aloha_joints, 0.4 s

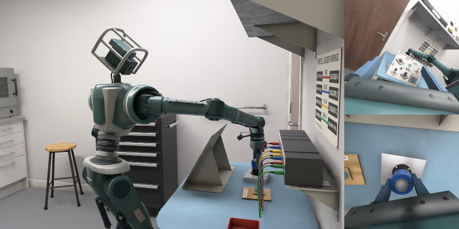R joints 84 48 -105 51 -80 72 -138, 559 -451 83, 0 0 -100, 64 77 0, 52. L joints 10 41 27 121 -67 74 -14, 406 259 392, 46 -89 -7, -81 -45 36, 110. Torso joints 432. Base. Camera -671 -1395 528, 59 80 -12, 80 -60 -3
[0.171, 0.715, 0.477, 2.105, -1.161, 1.293, -0.243, 1.00, 1.469, 0.832, -1.839, 0.895, -1.403, 1.262, -2.403, 0.47, 0.432, 0.000, 0.000, 0.000]

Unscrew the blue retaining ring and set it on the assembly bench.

[0.171, 0.715, 0.476, 2.105, -1.161, 1.292, -0.243, 1.00, 1.469, 0.833, -1.839, 0.891, -1.402, 1.262, -2.399, 0.57, 0.432, 0.000, 0.000, 0.000]
